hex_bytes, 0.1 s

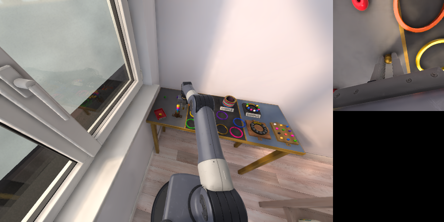R 150 717 667, 1 100 -1, 98 -1 -21, 17. Camera 733, 0 75 66, 100 0 0

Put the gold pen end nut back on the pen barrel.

7F38047A7800800800E2F
